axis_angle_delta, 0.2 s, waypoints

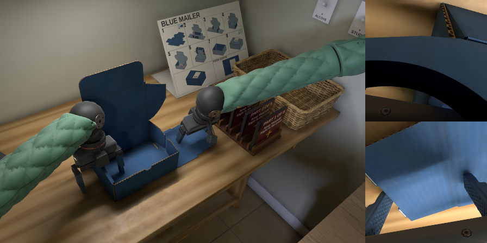R 786 -277 21, 34 -4 -94, 8 100 -2, 97. L 784 54 17, -21 0 -98, 2 -100 -1, 110. Base. Camera 242 228 751, 57 -48 -67, -59 -80 7

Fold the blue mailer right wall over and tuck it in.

right position: 0.4 0.8 0.9; rotation: -0.95 0.12 -0.29 7.7; gripper: 9.6
left position: -0.1 0.0 -1.4; rotation: 0.58 0.82 0.04 2.8; gripper: 11.0
base: 0.0 0.0 0.0
